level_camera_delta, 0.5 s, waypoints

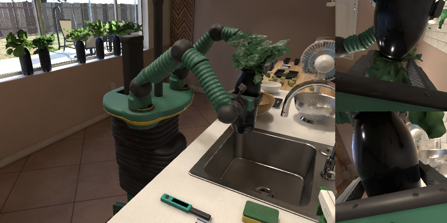R 352 351 1037, 53 0 85, 85 0 -53, 104. L 360 239 1046, -59 0 -81, 81 0 -59, 74. Base. Camera 588, 0 39 92, 100 -1 0

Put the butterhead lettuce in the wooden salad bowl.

R499498501500501500490 L478499471500500500500 B500500500
